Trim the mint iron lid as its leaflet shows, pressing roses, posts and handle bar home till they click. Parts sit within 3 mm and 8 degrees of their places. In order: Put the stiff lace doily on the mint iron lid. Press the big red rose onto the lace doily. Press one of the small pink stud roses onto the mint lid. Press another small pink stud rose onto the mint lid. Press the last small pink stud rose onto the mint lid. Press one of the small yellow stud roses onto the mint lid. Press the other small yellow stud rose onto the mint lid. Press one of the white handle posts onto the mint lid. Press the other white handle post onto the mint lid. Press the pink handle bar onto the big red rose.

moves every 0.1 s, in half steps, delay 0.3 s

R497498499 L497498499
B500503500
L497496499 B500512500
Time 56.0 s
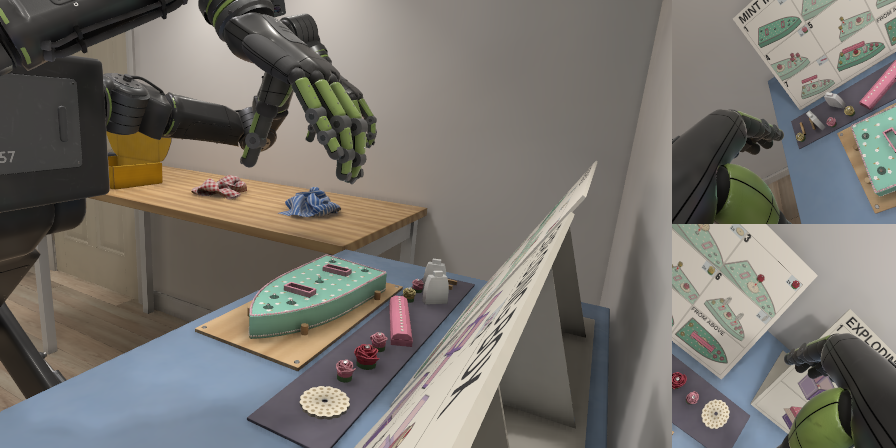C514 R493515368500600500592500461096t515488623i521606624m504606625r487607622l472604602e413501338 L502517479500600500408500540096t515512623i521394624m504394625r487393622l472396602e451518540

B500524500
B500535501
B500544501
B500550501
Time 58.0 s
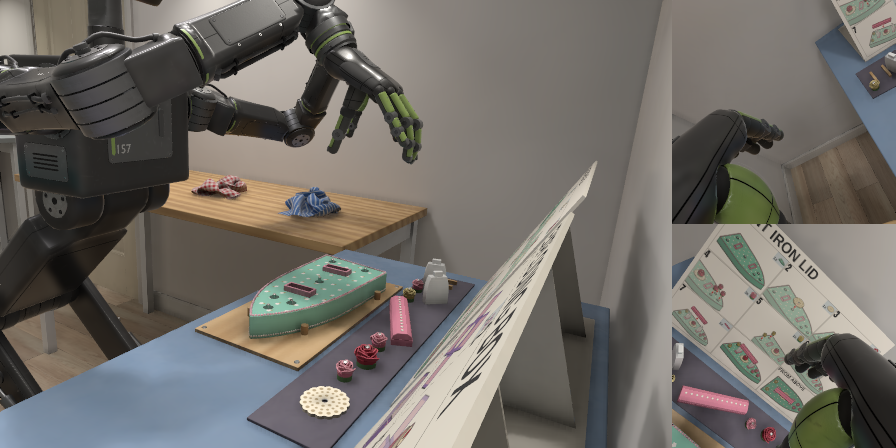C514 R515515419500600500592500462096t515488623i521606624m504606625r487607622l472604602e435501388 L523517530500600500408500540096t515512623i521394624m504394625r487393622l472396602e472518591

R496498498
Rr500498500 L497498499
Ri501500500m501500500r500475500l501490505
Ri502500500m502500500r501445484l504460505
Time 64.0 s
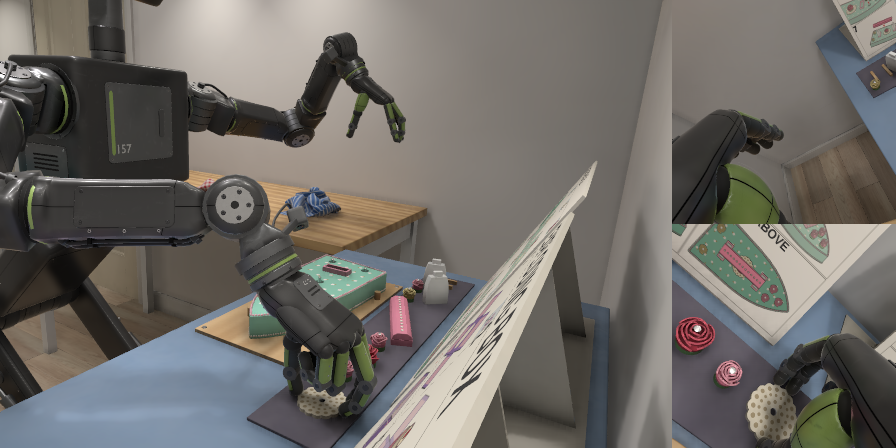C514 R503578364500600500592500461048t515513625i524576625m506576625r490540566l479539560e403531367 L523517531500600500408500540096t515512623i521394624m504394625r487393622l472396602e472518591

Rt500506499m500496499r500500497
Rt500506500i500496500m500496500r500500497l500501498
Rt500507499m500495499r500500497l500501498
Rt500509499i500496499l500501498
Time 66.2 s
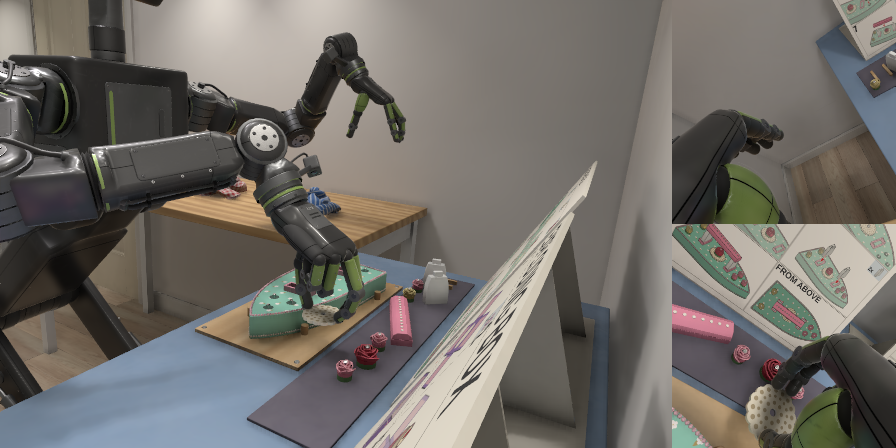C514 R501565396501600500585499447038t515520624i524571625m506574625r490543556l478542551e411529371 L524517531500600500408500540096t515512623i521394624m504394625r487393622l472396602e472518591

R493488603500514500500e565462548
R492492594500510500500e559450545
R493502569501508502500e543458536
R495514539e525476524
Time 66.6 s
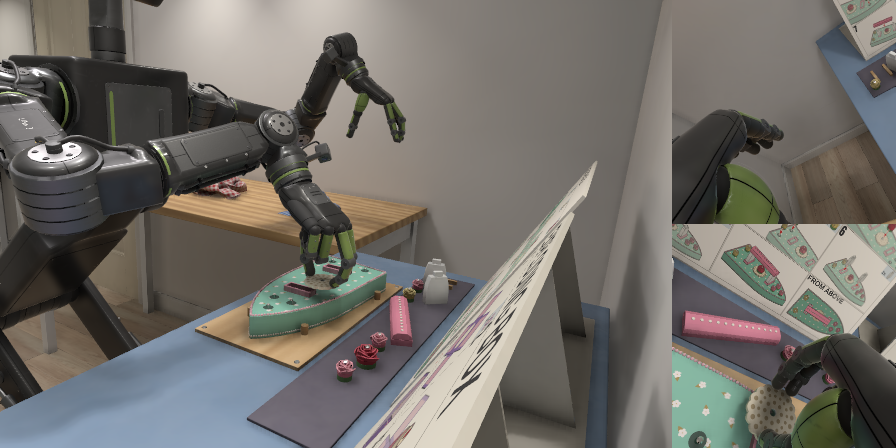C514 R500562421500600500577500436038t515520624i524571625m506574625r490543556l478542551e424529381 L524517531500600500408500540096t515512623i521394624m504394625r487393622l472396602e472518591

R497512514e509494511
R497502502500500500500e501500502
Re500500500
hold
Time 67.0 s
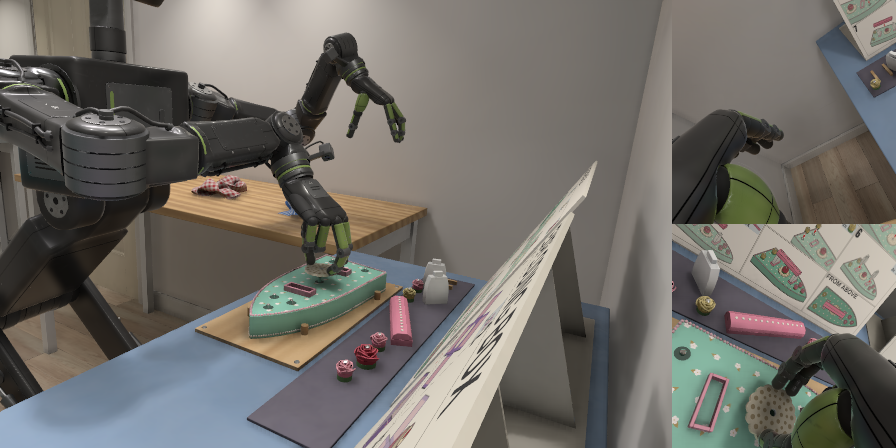C514 R499564434500600500574500433038t515520624i524571625m506574625r490543556l478542551e434520388 L524517531500600500408500540096t515512623i521394624m504394625r487393622l472396602e472518591

hold
R497502499
R496508498
R496510498
R496510498
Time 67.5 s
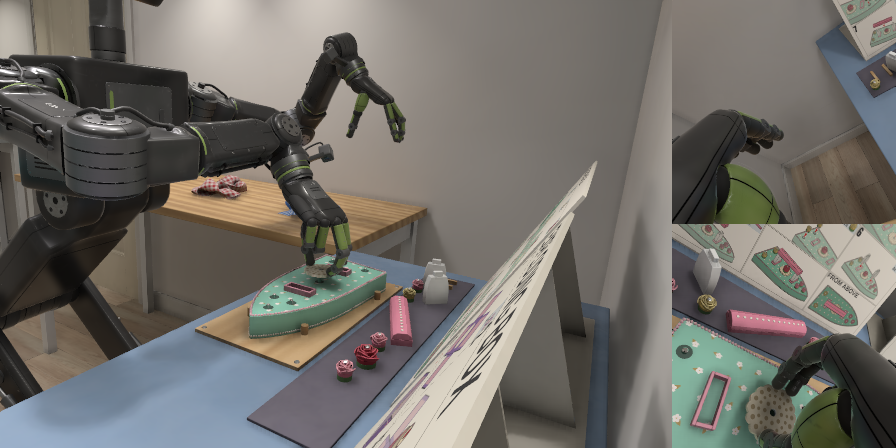C514 R499564434500600499574500433038t515520624i524571625m506574625r490543556l478542551e434520389 L523517531500600500408500540096t515512623i521394624m504394625r487393622l472396602e472518591

R497510499
R497508499
R499508498499500498500
R499510498
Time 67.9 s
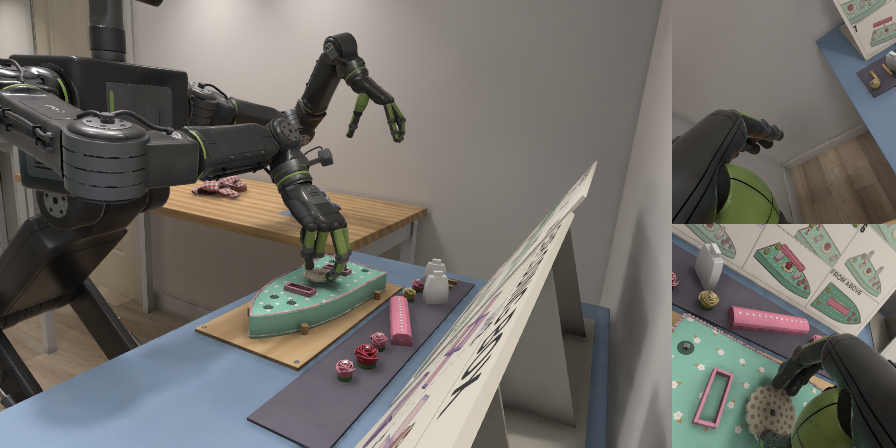C514 R499566434500600499574500433038t515520624i524571625m506574625r490543556l478542551e434521388 L523517531500600500408500540096t515512623i521394624m504394625r487393622l472396602e472518591

R497508499
R497498499
hold
hold
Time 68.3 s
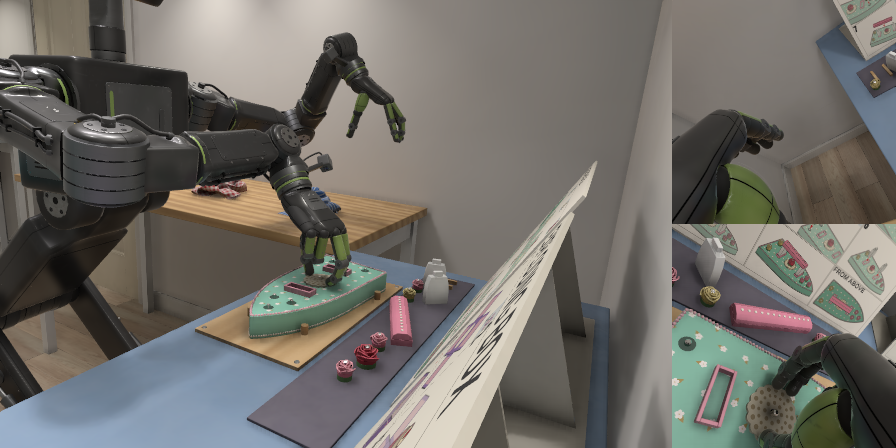C514 R499568434500600499574499433038t514520624i524571625m506574625r490543556l478542551e433522389 L523517531500600500408500540096t515512623i521394624m504394625r487393622l472396602e472518591

hold
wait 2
R497496499i499498500
Rt501503499i499502500m500500499r500498502l500499501
R497494499t501495500i500509500m500506500r500499504l501499504
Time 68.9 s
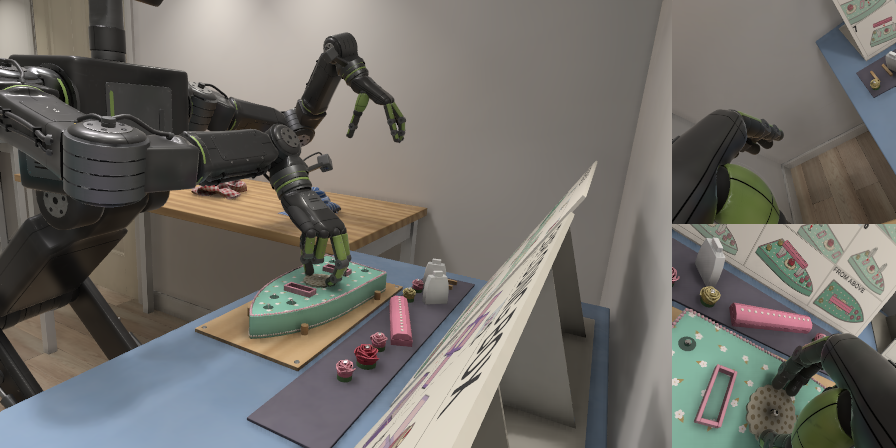C514 R499568434500600499574499433038t514520624i524571625m506574625r490543556l478542551e433522389 L523517531500600500408500540096t515512623i521394624m504394625r487393622l472396602e472518591

Rt500491500i500512500m500509500r500498509l501497508
R499494498t500490500m500509500
R499494498t500494500m500505500
Rr500500502l500500502
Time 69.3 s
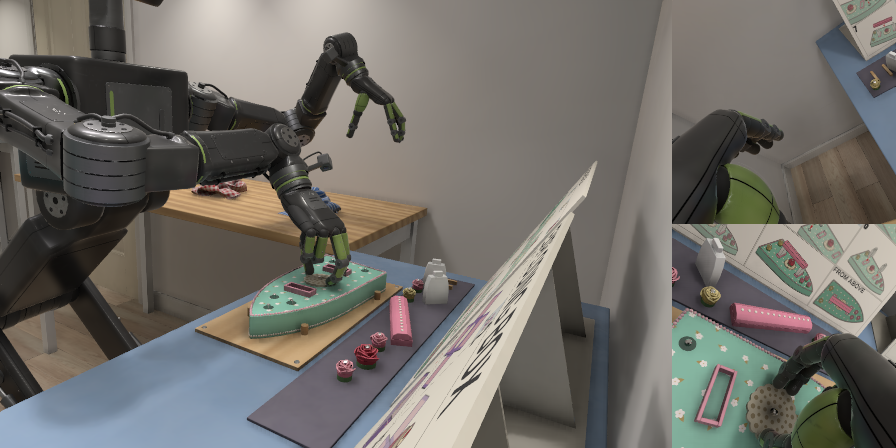C514 R499568434500600499574499433039t515520624i523574625m506575625r490542558l478541552e433522389 L524517531500600500408500540096t515512623i521394624m504394625r487393622l472396602e472518591

R497492499
R498480497
R501468490t500506500i500495500m500495500
R509466463
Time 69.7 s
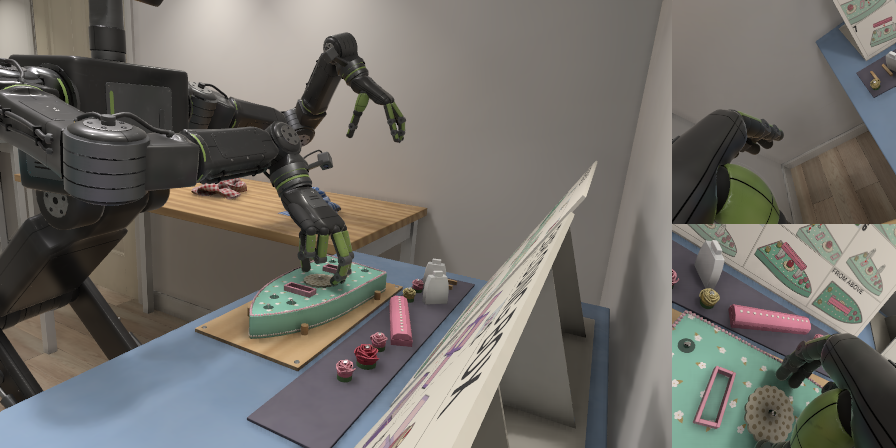C514 R499567434500600499574499433058t515510624i523583625m506584625r490541565l479539559e434522389 L523517531500600500408500540096t515512623i521394624m504394625r487393622l472396602e472518591

R519470435i500495500m500495500
R528480415t500504500i500495500m500495500
R529492409501502502500t500504500
R529498406t500501500i500499500m500499500
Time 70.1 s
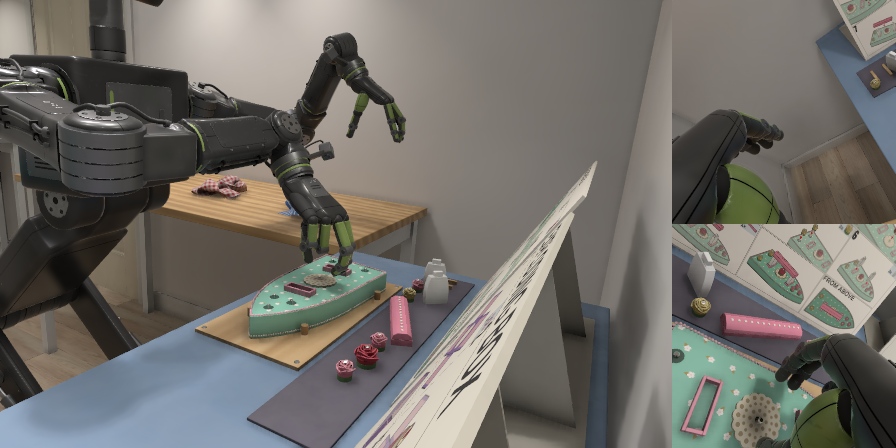C514 R500562430500600499574499433051t515514624i523579625m506580625r490541566l479539560e433518387 L523517531500600500408500540096t515512623i521394624m504394625r487393622l472396602e472518591

R529498406t500506500i500497500m500497500r500500499l500500498
R529498406t500501500i500499500m500499500r500499500l501500500
R529502409t500505500i500497500m500497500r500500499l500500499
R526514416501502497500t500499500i500501500m500501500r500500501l500500501
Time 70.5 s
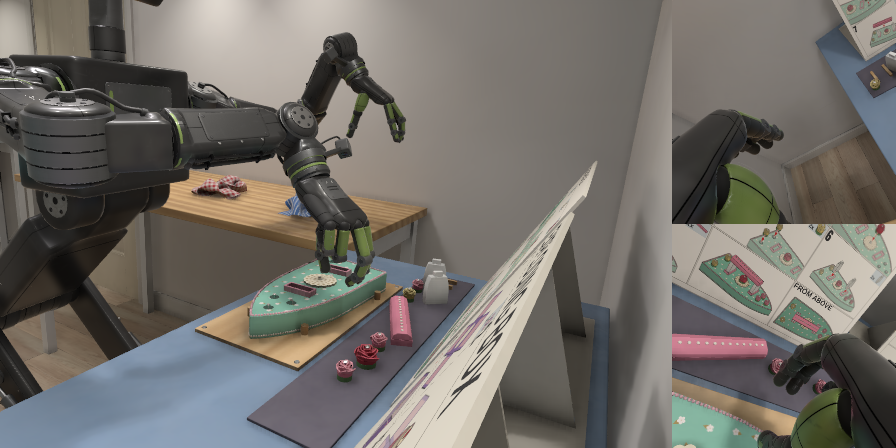C514 R507560411499600499573500432042t515518624i523575625m506576625r490541566l479539560e427516380 L523517531500600500408500540096t515512623i521394624m504394625r487393622l472396602e472518591

R522526428
R512534456m500501500
R502532484
R497520499
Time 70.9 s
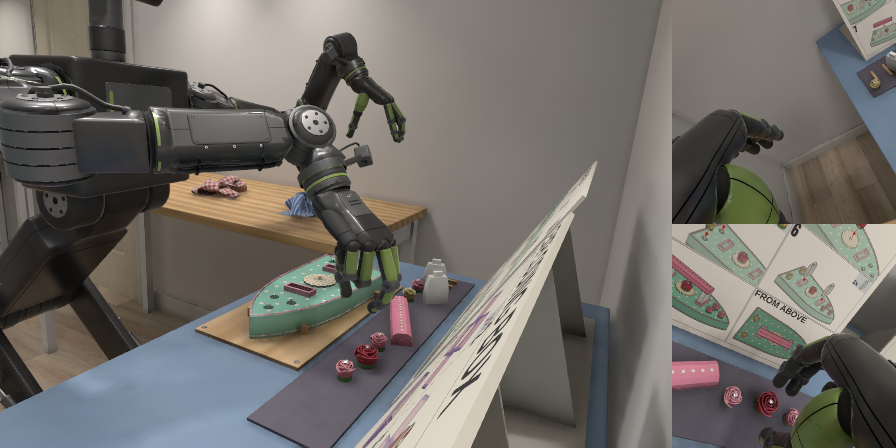C514 R514561391499600500573501432037t515522624i523573625m506573625r490540565l479539559e424515377 L523517531500600500408500540096t515512623i521394624m504394625r487393622l472396602e472518591

hold
hold
hold
hold
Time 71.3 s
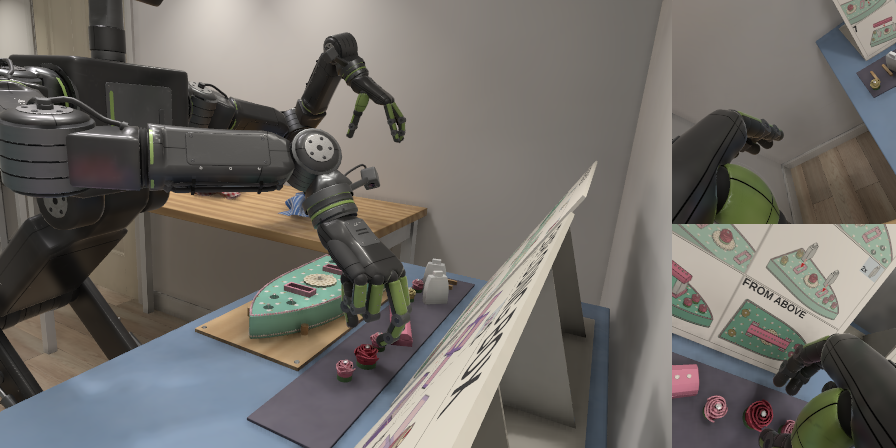C514 R516568385500600500573500432040t515520624i523574625m506575625r490540566l478539560e424518377 L524517531500600500408500540096t515512623i521394624m504394625r487393622l472396602e472518591

hold
R496498498
hold
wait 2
R499510498
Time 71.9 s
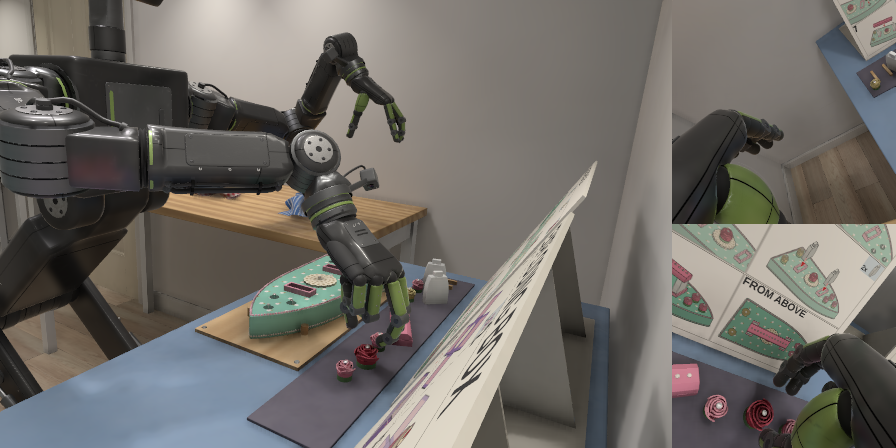C514 R516568385500600500573500432040t515520624i523574625m506575625r490540566l478539560e423518377 L524517531500600500408500540096t515512623i521394624m504394625r487393622l472396602e472518591

R500524500
R498532501
R498532501500500500500t500505500i500496500m500495500
R497524499
R497514499i500496500m500495500
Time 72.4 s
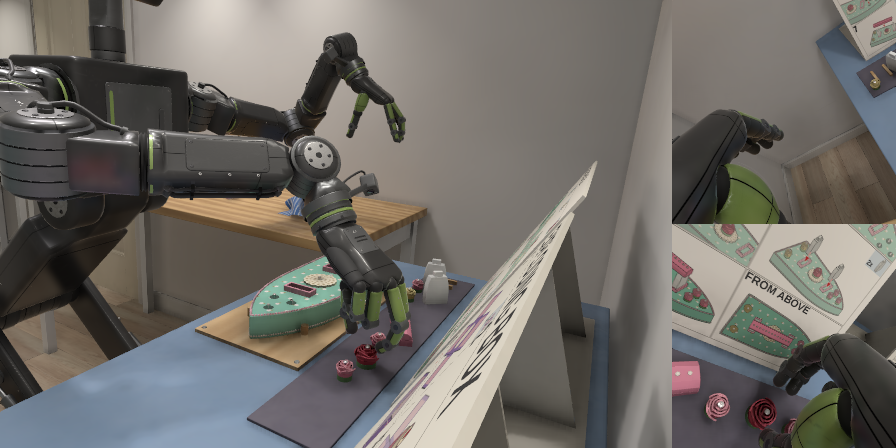C514 R516570385500600500573500431040t515520624i523575625m506575625r490540566l478539560e424519377 L523517531500600500408500540096t515512623i521394624m504394625r487393622l472396602e472518591

Rt500503500i500496500m500495500
Rt500503500i500496500m500495500
R497498499t500503500i500496500m500495500
Rt500499500i500496500m500499500
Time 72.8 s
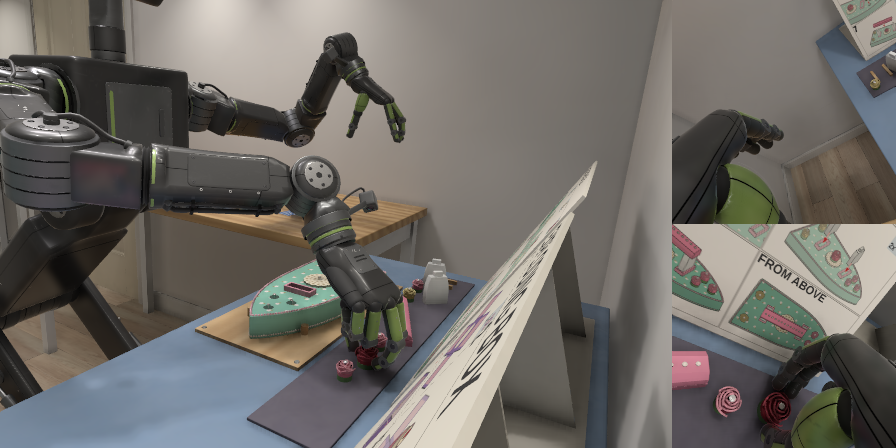C514 R516576385500600500573500432031t515524624i523571625m506570625r490540566l478539560e424522378 L524517531500600500408500540096t515512623i521394624m504394625r487393622l472396602e472518591

Rt500504499i500499500m500498499
Rt501512497i499496499m500495498r500500498l501500498
R497496502t501516496i499495498m500494497r500500497
R493486512t501514497l501500497
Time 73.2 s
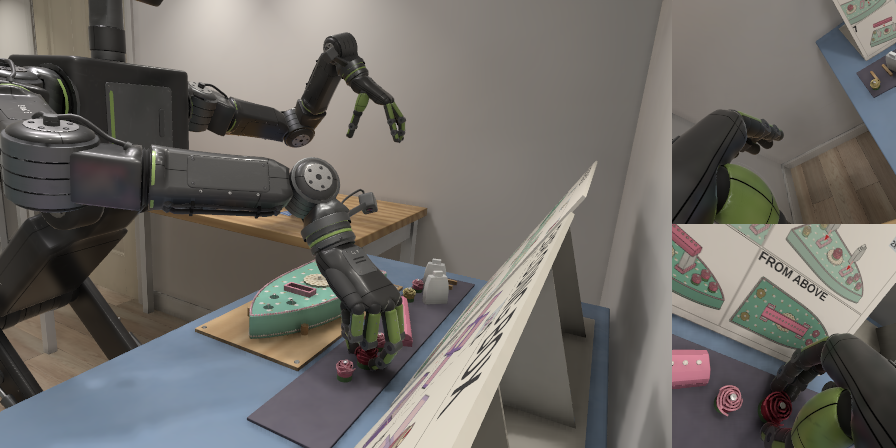C514 R516576386500600500573500431027t515525624i524567625m506566626r490540566l478539560e424522378 L523517531500600500408500540096t515512623i521394624m504394625r487393622l472396602e472518591

R489474527i499493498m500493498r500500497l501500497
R479462552r500500497e503494501
R471456572r500500497l500500498
R466460587t501514496r500500497l500500498
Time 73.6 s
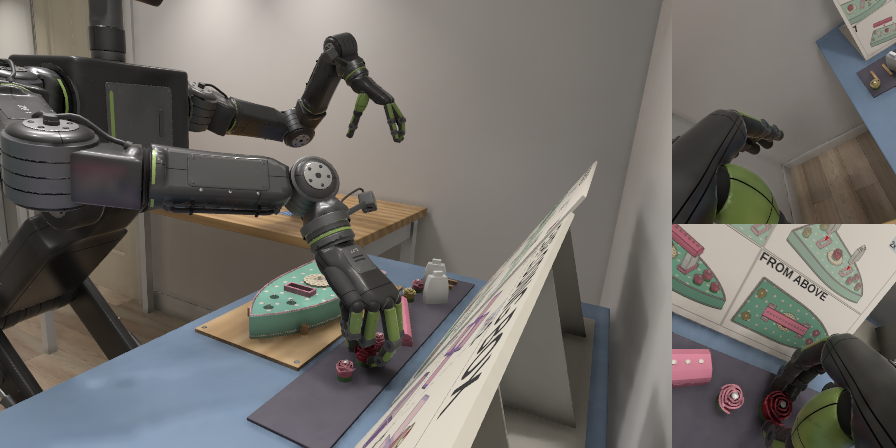C514 R515575387500600500573500431024t515527624i523567625m506566625r490540564l479539558e424521378 L524517531500600500408500540096t515512623i521394624m504394625r487393622l472396602e472518591

R464464595t501516495i499492498m500492497l500500498
R463470596t501518495i499491498r500501497l500501498
R463476596t501519495i499490498m500491497l500501498
R463482594t501518495
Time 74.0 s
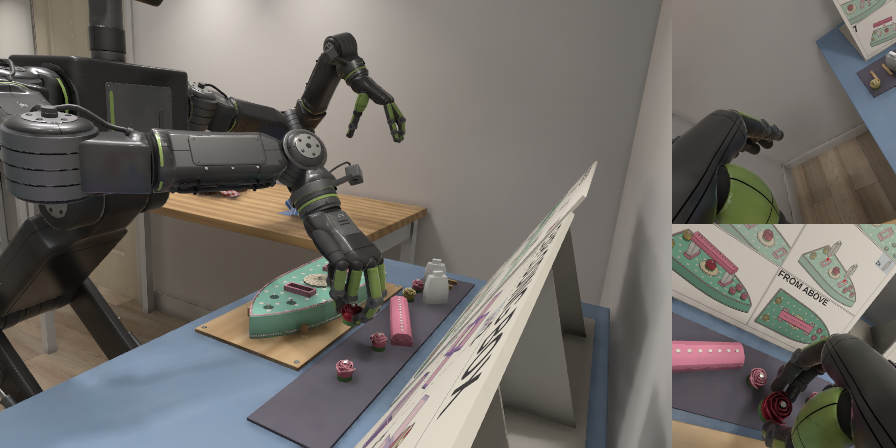C514 R510567401500600500573500431024t515527624i523567625m506565625r490540560l479539555e424519378 L523517531500600500408500540096t515512623i521394624m504394625r487393622l472396602e472518591

R466488587r499501498l500501499
R473498568
R481506544t501515496i499492498m499492497l500501499
R489506519t501512497i499494498m500494498r500502499l500501499
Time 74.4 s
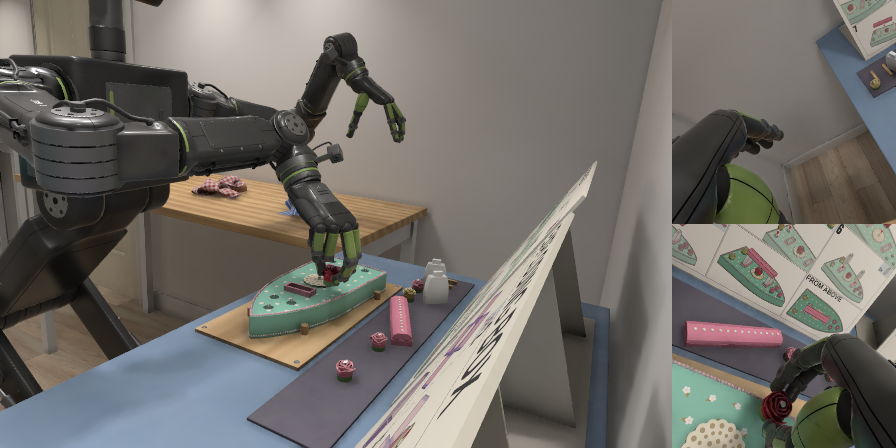C514 R502562423500600500573499431023t515528624i524567625m506565625r490541557l479540552e430518383 L524517531500600500408500540096t515512623i521394624m504394625r487393622l472396602e472518591

hold
hold
hold
R498498501t501515496i498492498m499492497
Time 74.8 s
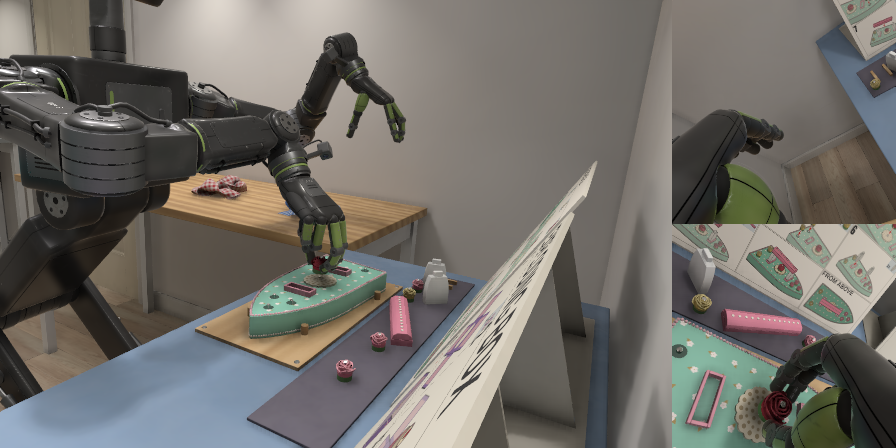C514 R498563433500600500573500431023t515527624i524566625m506565625r490542556l478542551e434519388 L524517531500600500408500540096t515512623i521394624m504394625r487393622l472396602e472518591

R498502501t502521493i498489497m499489496
R498508501t502522493
R499510498502500499500t502524492i498487496m500488495
R499510498
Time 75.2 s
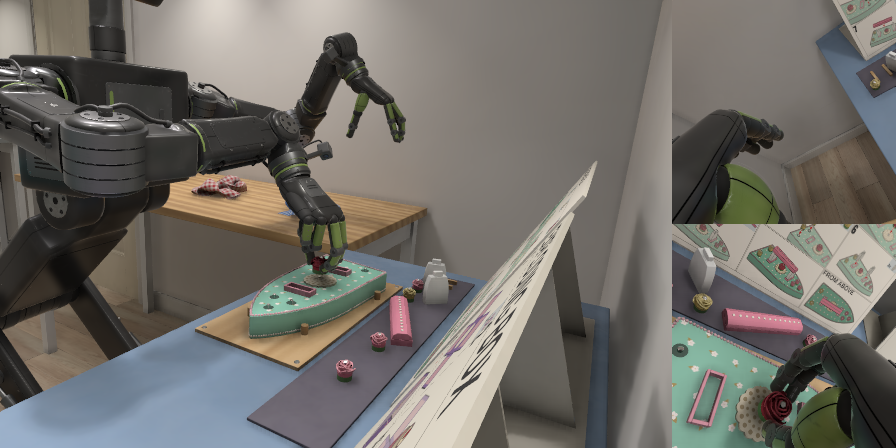C514 R498563433500600500573500431023t516527624i524567625m506565625r490543556l478542551e434519388 L523517531500600500408500540096t515512623i521394624m504394625r487393622l472396602e472518591

R497510499
R497510499
R497510499
R497512499t502526491i498487496m500488495
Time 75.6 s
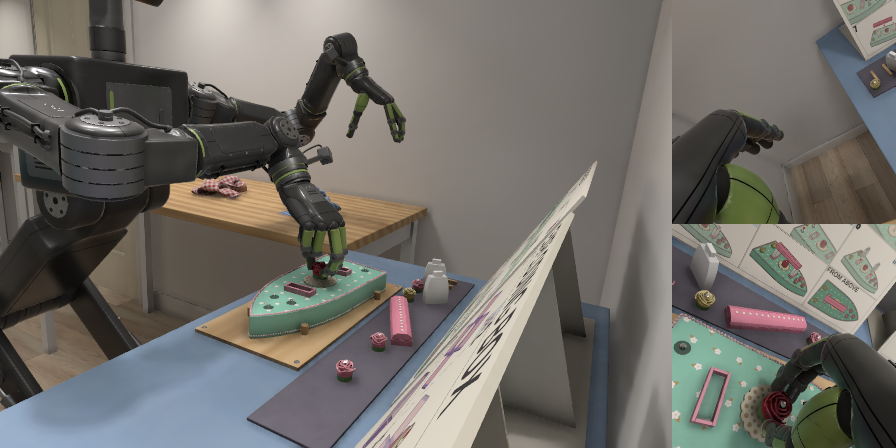C514 R498566433500600500573500431023t516528624i524566625m506564625r490543556l478542551e433520388 L523517531500600500408500540096t515512623i521394624m504394625r487393622l472396602e472518591

R497516499t502530489i498485496m500486495
R497520499t503533487i498484495m499485494
R497524499
R497528499
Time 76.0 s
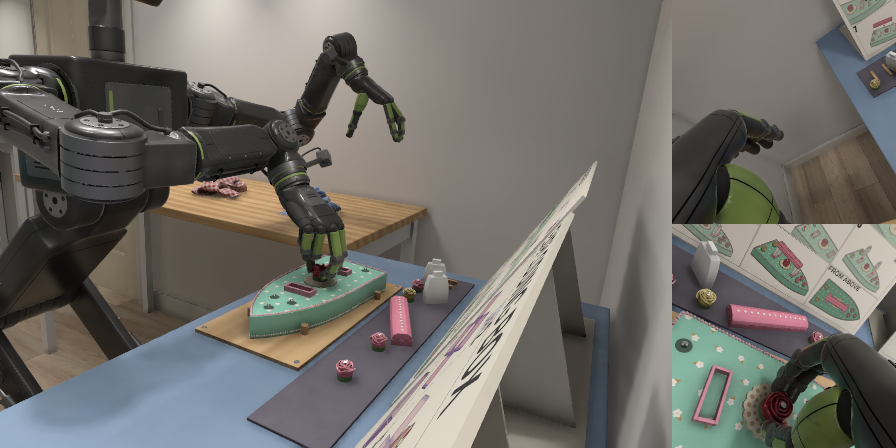C514 R498567434501600500573499431022t516527624i523566625m506564625r490543556l478542551e433521388 L523517531500600500408500540096t515512623i521394624m504394625r487393622l472396602e472518591

R499500498501500502500m500485494
hold
R499502498
hold
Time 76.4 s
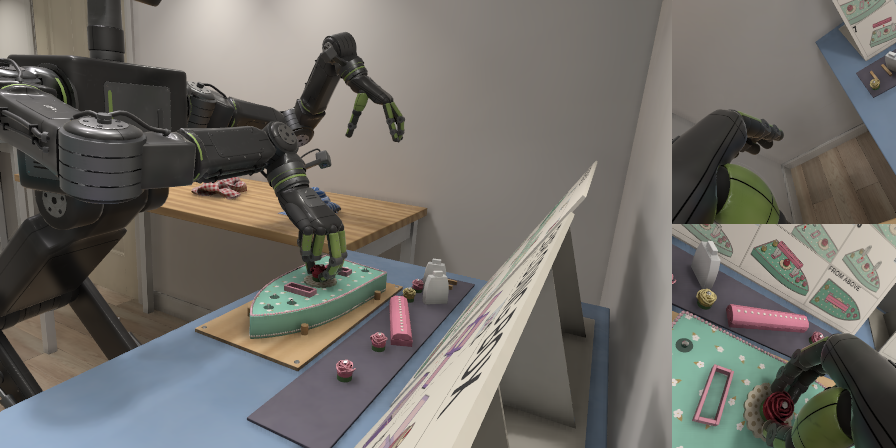C514 R498567434502600500573499431022t515528624i523565625m505564624r490543556l478542551e433521388 L523517531500600500408500540096t515512623i521394624m504394625r487393622l472396602e472518591

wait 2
R496500498499500503500t502524492i499489497m500489496
Rt501507498i500497499m500497499
R497498499t500499500i500501500m500501500
R496496501t500497500i499503500m500503500
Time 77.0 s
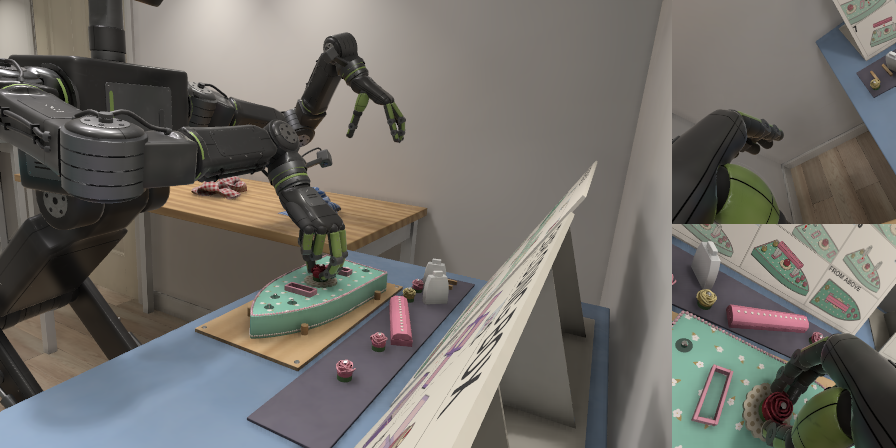C514 R498567434501600500573500431022t515527624i524565625m505563625r490543556l478542551e433521388 L523517531500600500408500540096t515512623i521394624m504394625r487393622l472396602e472518591

Rt500495500i499505500m500506500
R497492499t500494500i500508500m500508500r500499502l500499501
R499478498t500496500m501507500r500498506l501498505
R499460498t500502500i500498500m501500500r500498504l500498504
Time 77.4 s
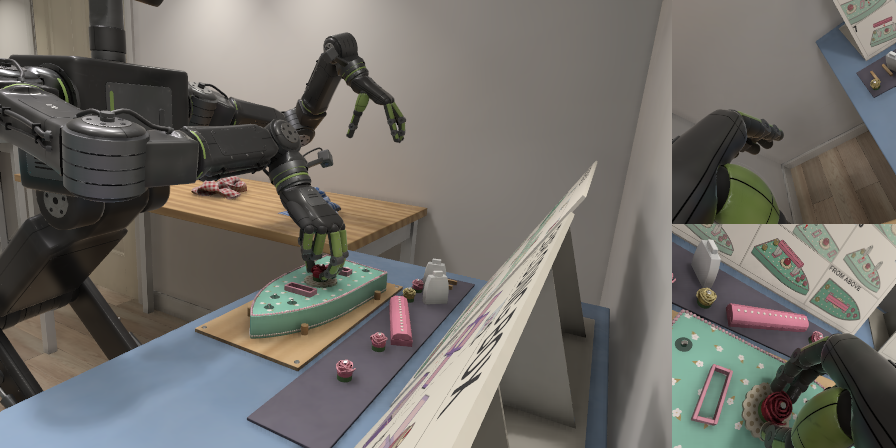C514 R498567434500600500573500431026t515525624i524567625m505565625r490543556l478542551e434521388 L524517531500600500408500540096t515512623i521394624m504394625r487393622l472396602e472518591

R499438496r500498506l501499506e504450495
R505426485r500499505e503436493
R522444457l501499504e493456486
R539476429l500500502e485484481
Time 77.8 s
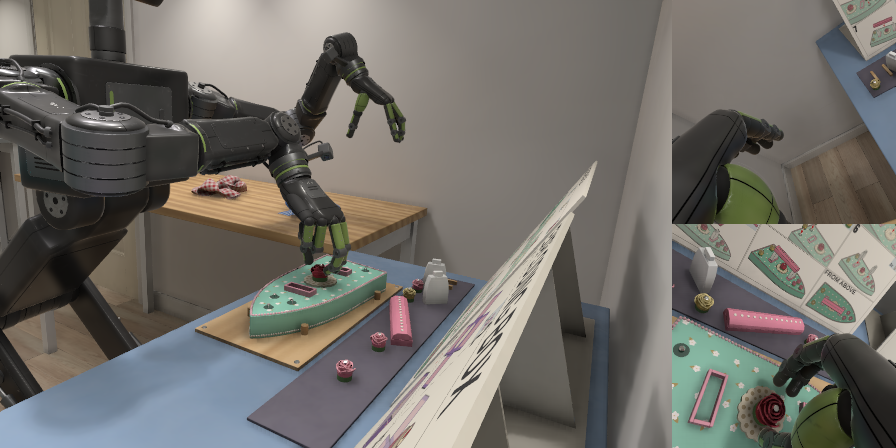C514 R498562434500600500573500431038t515521624i524574625m506573625r490541560l478540554e434518388 L523517531500600500408500540096t515512623i521394624m504394625r487393622l472396602e472518591

R548492413r500500501l500500501e481498479
R549498410r500500501
R548500413
R548500416
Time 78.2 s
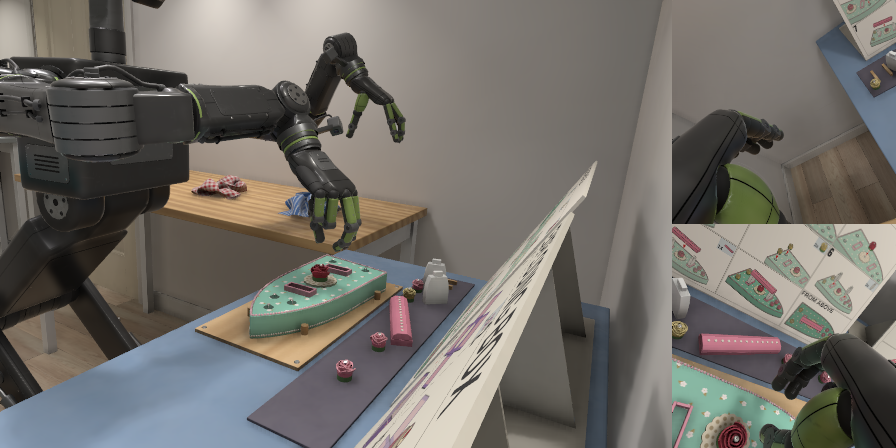C514 R503551425499600500573500431031t516524624i523569625m506570625r490540565l479539559e432509385 L523517531500600500408500540096t515512623i521394624m504394625r487393622l472396602e472518590

R545510420
R539528429500500500500
R522556457
R506574487
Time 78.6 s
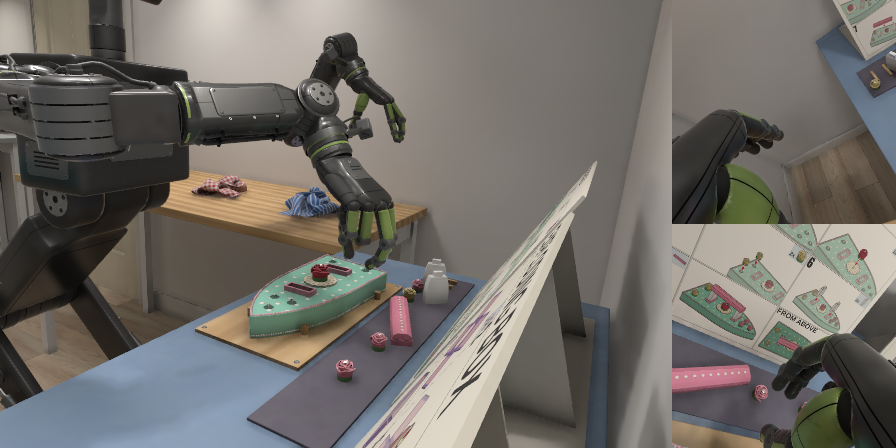C514 R515551406499600501573501431031t516524624i523569625m506570625r490540566l479539559e430509382 L524517531500600500408500540096t515512623i521394624m504394625r487393622l472396602e472518591

R498566501
R497544502499500498500
R496522501
hold
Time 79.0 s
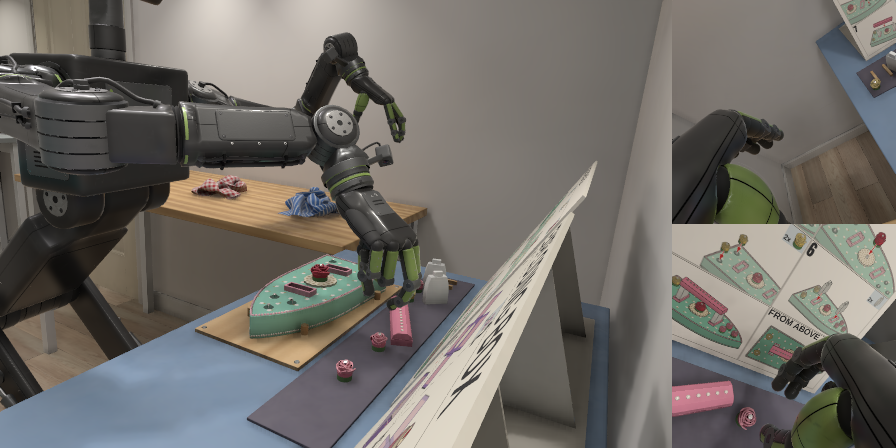C514 R520562396498600501573502432031t516524624i523569625m506570625r490540566l479539559e430513383 L524517531500600500408500540096t515512623i521394624m504394625r487393622l472396602e472518591

hold
hold
R499508498499500498500
R499520498
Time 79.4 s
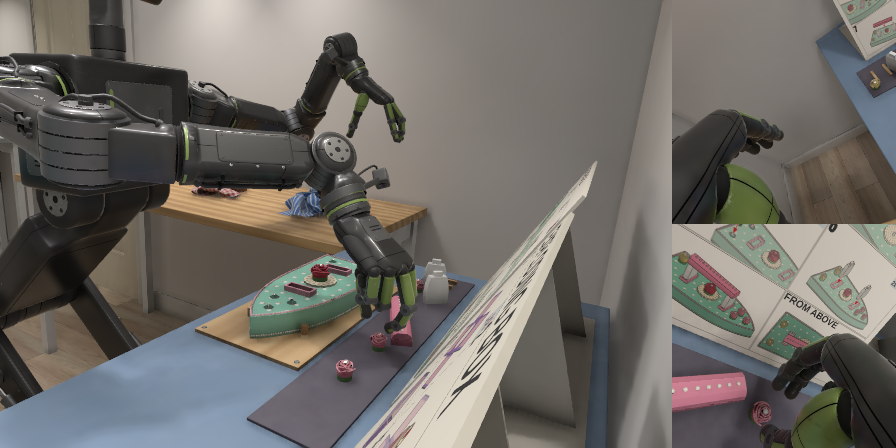C514 R520569396499600500573501432031t516524624i523569625m506570625r490540566l479539559e430516383 L523517531500600500408500540096t515512623i521394624m504394625r487393622l472396602e472517591

R499528498
R499528498t499505500i500496500m500496500
R497522499501500497500
R497514499t500505500m500496500
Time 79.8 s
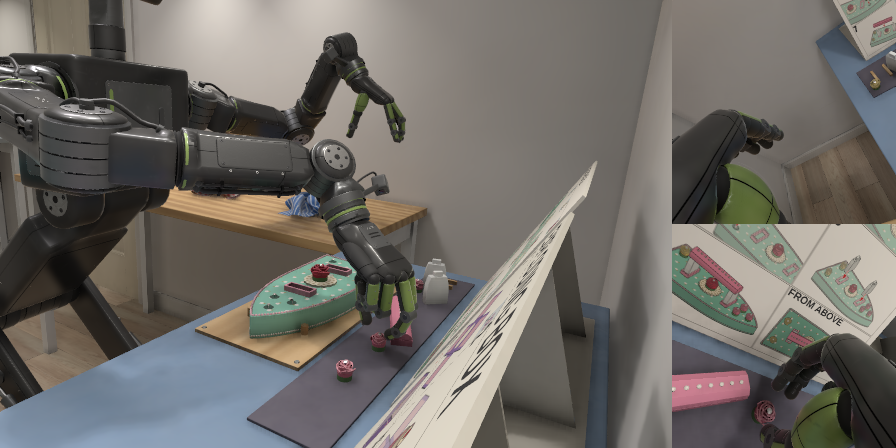C514 R520572396499600500573500432031t516524624i523569625m506570625r490540566l479539559e430517384 L523517531500600500408500540096t515512623i521394624m504394625r487393622l472396602e472517591

Rt500504500i500496500m500496500
Rt500504500m500496500
Rt500504500i500496500m500496500
R497498499t500499500i500501500m500496500
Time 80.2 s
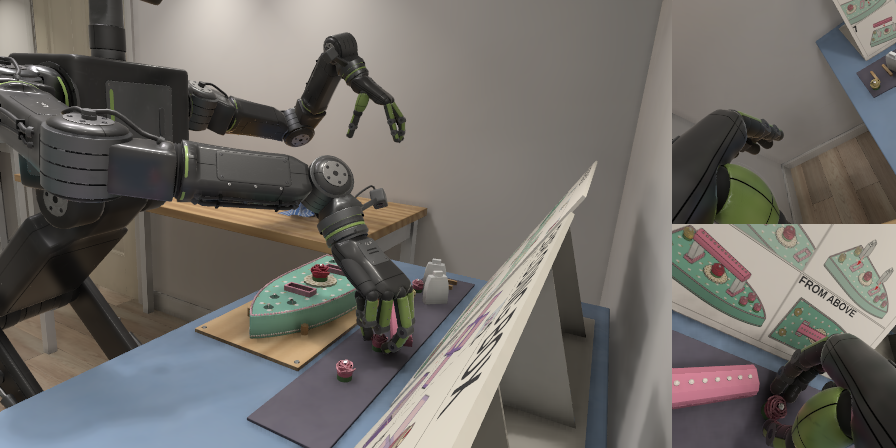C514 R521577396500600500573500431022t515529624i523566625m506566625r490540566l479539559e430520384 L523517531500600500408500540096t515512623i521394624m504394625r487393622l472396602e472518591

Rm500496500
Rt501506499i500498500m500499500
R497496499t501513497i500494499m500498499r500500498l500500498
R496482501t501511497i500495499m500499499r500500497l501500497
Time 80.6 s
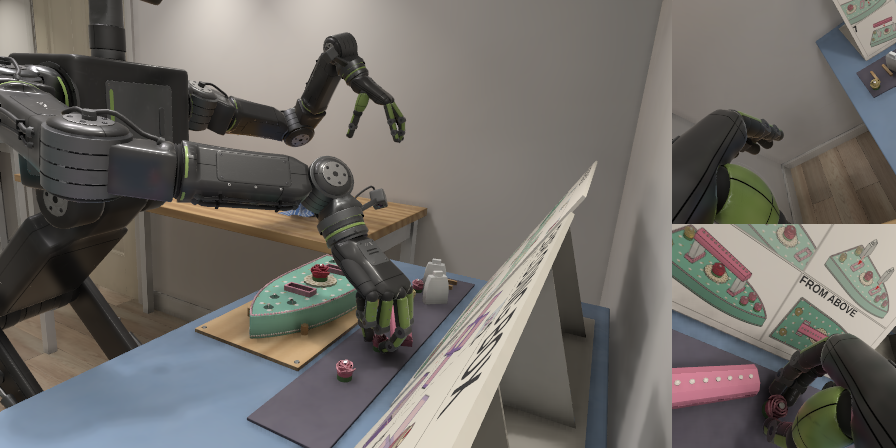C514 R521577396500600500573500431018t515529625i524564625m506561625r490540566l479539559e430520384 L523517531500600500408500540096t515512623i521394624m504394625r487393622l472396602e472518591

R489466502m500497498
R467456512t500510497i499494498m500495497r500500497l501501497
R441454527t501511497m500494497r500500497
R423462536t501512497i498493498l500500498
